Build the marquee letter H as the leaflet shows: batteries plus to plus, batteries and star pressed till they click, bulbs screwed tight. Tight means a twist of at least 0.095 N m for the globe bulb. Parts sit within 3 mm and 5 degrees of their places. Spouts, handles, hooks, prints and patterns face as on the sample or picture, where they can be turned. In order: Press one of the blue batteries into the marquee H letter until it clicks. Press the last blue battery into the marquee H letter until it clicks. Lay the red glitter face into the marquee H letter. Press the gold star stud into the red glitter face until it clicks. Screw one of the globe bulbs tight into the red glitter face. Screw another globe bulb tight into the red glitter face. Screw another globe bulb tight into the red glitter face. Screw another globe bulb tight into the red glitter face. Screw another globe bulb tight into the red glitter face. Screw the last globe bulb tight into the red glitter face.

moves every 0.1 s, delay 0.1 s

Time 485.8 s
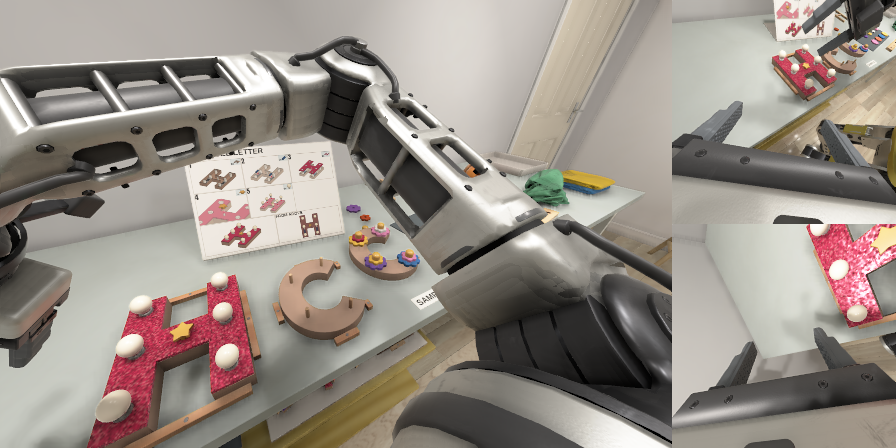C532 R413551278436577505576563514080e502503324 L388549228523556580596500472110e406574151 E456532

done
